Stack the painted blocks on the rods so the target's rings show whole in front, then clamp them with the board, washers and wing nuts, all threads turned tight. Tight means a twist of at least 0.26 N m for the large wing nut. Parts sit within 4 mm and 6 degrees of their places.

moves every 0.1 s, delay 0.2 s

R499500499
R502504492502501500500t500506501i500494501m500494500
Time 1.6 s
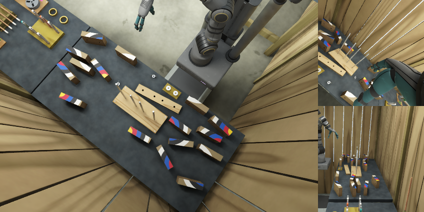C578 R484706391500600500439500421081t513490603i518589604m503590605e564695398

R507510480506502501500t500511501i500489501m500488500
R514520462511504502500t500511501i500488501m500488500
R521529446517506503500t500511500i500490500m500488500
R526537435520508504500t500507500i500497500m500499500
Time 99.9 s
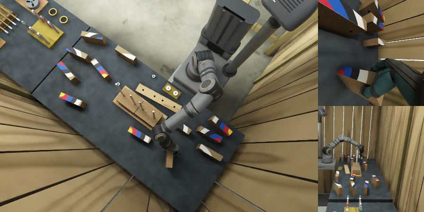C578 R514793247478585452597515482035t513515605i517563606m504562605e556725318

Rt500499500i500494500m500499500
R500498500t500505499i500497499m500498499
R501489501501500500500t501515497i500492498m500496498e505500500
R503477504502501501500t502525493i500488496m500493497e510495504
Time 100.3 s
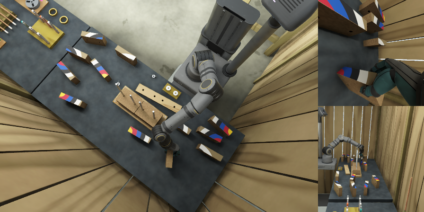C578 R514793247478585452597515482032t513515605i517559606m504560606e556725318

R510458510506502504500t502525493i500486496
R516441518510504508500t502524493i499484495m500491497e524473524
R519429524515505514500t501523493e530469532
R517424529518506520500
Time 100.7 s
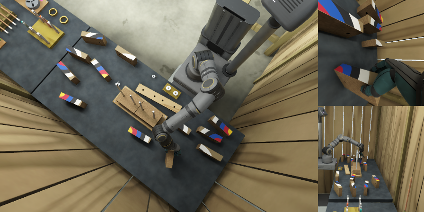C578 R516784249475587457596519482029t513518604i518559605m504560605e561721321

R509425529519506528500
R501427528519505534500
R492431524517503539500
R485436521516502542500
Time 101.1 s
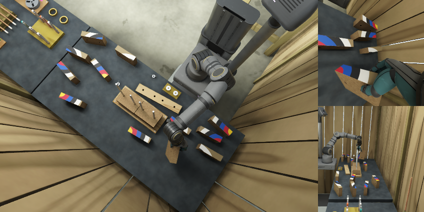C578 R520764257456586473590541482028t513518604i517559605m503559605e570714330

R480441520514501544500
R477446520513501545500
R476450525512502545500e536517502
R476455533511504545500e542521505
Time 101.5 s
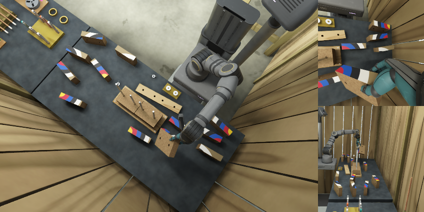C578 R514744264423562487563577490028t513518604i517559605m503559605e579716331

R475464546509507544500e550526510
R475474558508509542500e554531514
R473490568506511538500e554536515
R473504571504512532500e548540513
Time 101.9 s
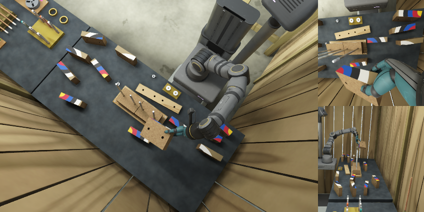C578 R506730275402521496521598498029t513518604i517559605m503559605e592722334

R476515562502511524500
R480520548501508516500
R487517529501505509500
hold
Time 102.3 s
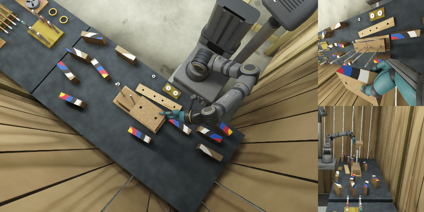C578 R499729295401489508489599501029t513518604i517559605m503559605e605733337

R496504506
R498501502500501501500
R498500501
hold
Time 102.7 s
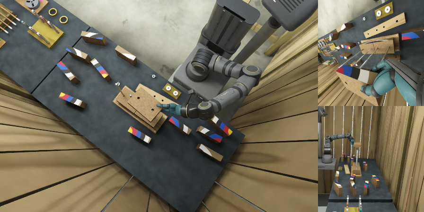C578 R496733301402483510483599502028t513518604i517559605m503559605e606735338

hold
R499501501501499500500
R499502501501497499500
R500503502502496499500
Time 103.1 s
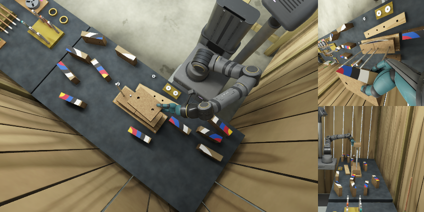C578 R496733301402483511483599502029t513518604i517559605m503559605e606735337

R500503502502495498500
R500504502
R499505501
R499509501
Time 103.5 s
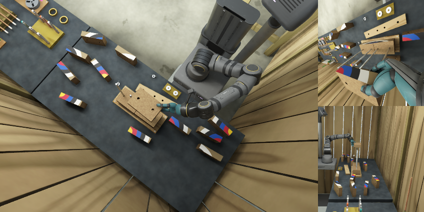C578 R497734301402484507484599504028t513518604i517559605m503559605e607734340

R499512501
R499516501
R499520501e504510498
R499523500
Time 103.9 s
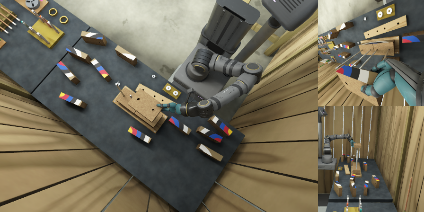C578 R497737301401485506485599504028t513518604i517559605m503559605e608734341

R499527500
R498535500
R499546500e505507502
R499557500500497500500t500523493
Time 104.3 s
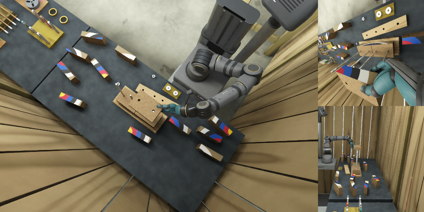C578 R497744301401485506485599504028t513518604i517559605m503559605e609738340

R500565501500493500500
R500569502500491500500
R500571503500489499500
R499567503500489499500e504510499
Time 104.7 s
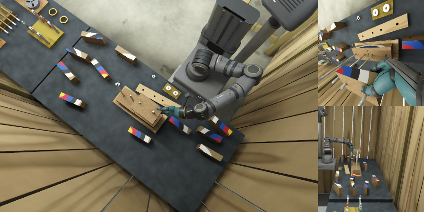C578 R497761301401484502484599503028t512518604i517559605m503559605e611740341

R499563503500489499500
R499544502t501526492i501487496m500494498
hold
hold
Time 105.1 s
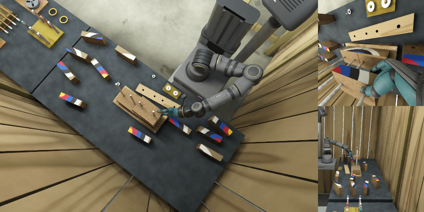C578 R497781302402484491483599501028t512516604i517557605m503557604e613744341

Rt503530492
Ri499492497
hold
R499504501
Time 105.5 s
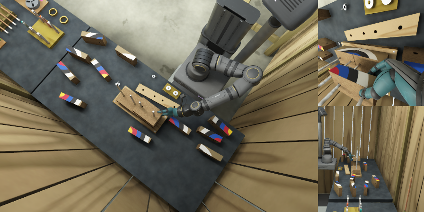C578 R497784302402483489483599500029t512509605i517550603m503552603e612744341

R499500500
R499495500
R499490500
R498487500t502531493
R498488500t502527494i500488496m500496499
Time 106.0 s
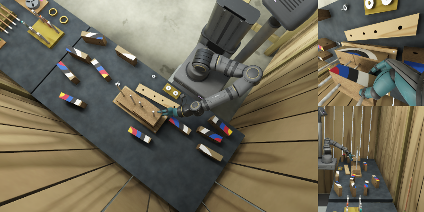C578 R497783302402484489484599501028t513514604i517555604m503555604e612743341

Rt502524494i500484495m501492498
hold
R497498500500500500500
hold
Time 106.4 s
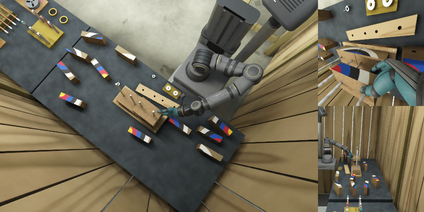C578 R497781302402485489485599501028t513516605i518556605m504556604e612741342

hold
R498497500500500498500
R498495500500500497500
R498494500500500495500
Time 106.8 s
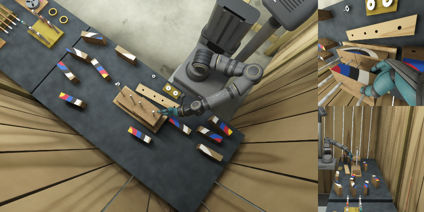C578 R497781302402485488485599501028t513515605i518556605m504556604e612741342

R498494500500501495500
R498493500500501496500
R498493500
R498490500
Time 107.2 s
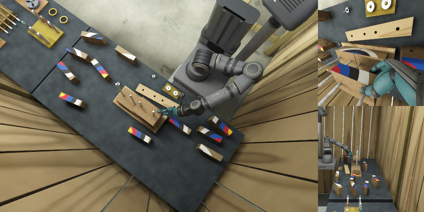C578 R497779302401491489491600501028t513515605i518556605m504556604e610736343

R498488500
R498489500
hold
hold
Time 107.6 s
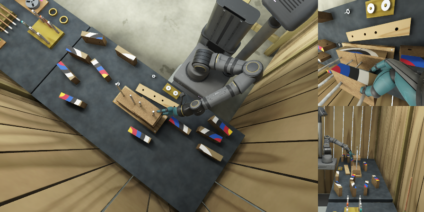C578 R497777301401492489492600501028t513515605i518556605m504556604e609734344

hold
hold
hold
R499501501500500500500
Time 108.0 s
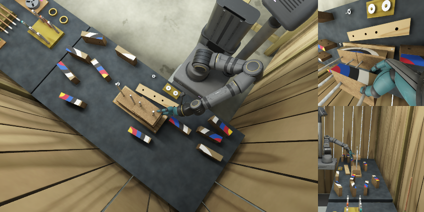C578 R497776301401492489491600501028t513515605i518556605m504556604e609734344

R500502501
R500506501
R500511501
R499516500
R499520500t503524494i499484494m500491496
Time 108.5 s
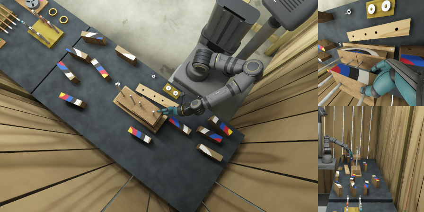C578 R497777302401492489492600501028t513515605i518556605m504556604e610734344

R499522499
R500522499e500509492
R500517499e500508494
Re500505497
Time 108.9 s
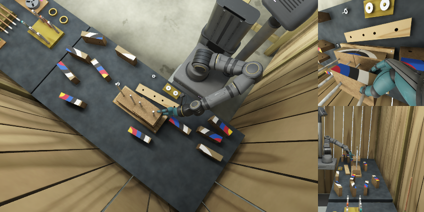C578 R497784302401492489491600501028t514515605i518555605m504555604e610737341

hold
hold
hold
hold
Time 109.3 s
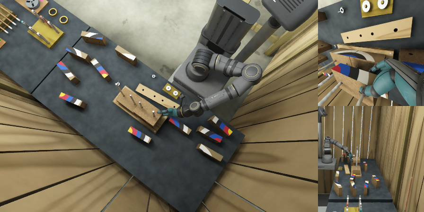C578 R497786301401492489492600501028t514515605i518555605m504555603e610738341

hold
Rt500525494m500493498e495490501
hold
R500500501500500499500t500516497i499490497m500495499e492482503
R503501505t501504499i500498499m500499499e496487506
R506503509t501499500i500501500m500500499e500490510
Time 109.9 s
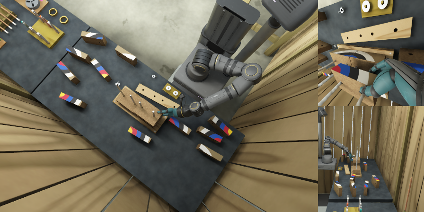C578 R497786301401492489492600501028t513515605i518555605m504555604e608735341

R507505511t501499500i500501500m500501500
R509507513t501499500i500502500m500502500
R509508513t501498500i500502500m500503500
R508508512t500495499i500508500m500508500
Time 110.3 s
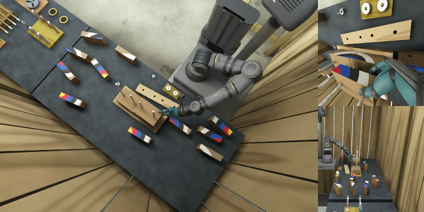C578 R499787304401493489492600501032t514512605i518557605m504556604e608733344

R506510509t500492499i500514500m500513501
R505510508t499494499m500512501
R505507508t499497500i500508500m499509501
R504504510500502499500
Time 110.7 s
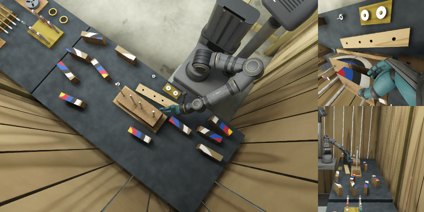C578 R502790307401492489492600501047t514507604i518567605m504567604e611734346

R500500513501508495500t499501500e492485501
R493497516502516490500e480475490
R484496517502526484500t500501500e464467475
R478494518500533480500e454467467
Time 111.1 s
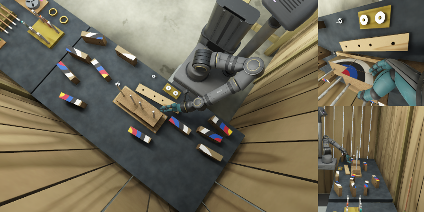C578 R503791310400494493494600502054t513505604i518572605m503573605e609731347

R476491518497538478500e447469465
R477486519493540478500e446471471
R479478520487539479500e449472483
R480470523482538483500
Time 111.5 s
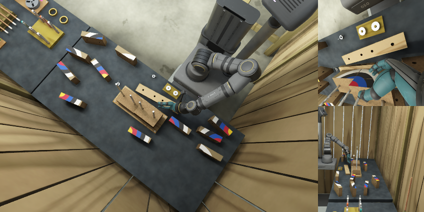C578 R497790317405515526515599500054t513506604i518572605m503573605e595721337

R480461527475536487500
R480453531471534492500
R479448534466531497500e486476529
R477444536465530500500e492482528
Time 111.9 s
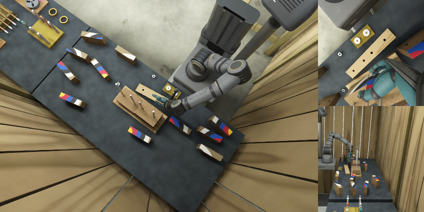C578 R492782325427539556528592471054t513506604i518572605m503573605e582712338

R474444537465530500500e490485523
R470445535466531499500e481485520
R467448533467532495500e469483518
R464452530468533492500
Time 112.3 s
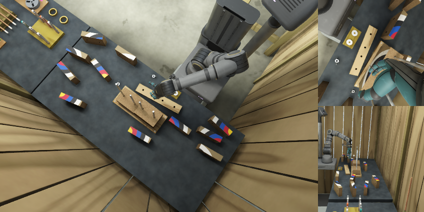C578 R486765336447562557514573433054t513506604i518572605m503573605e578707346

R463455528469533489500
R463457527470533488500
R464457529470533489500
R466456531470533490500
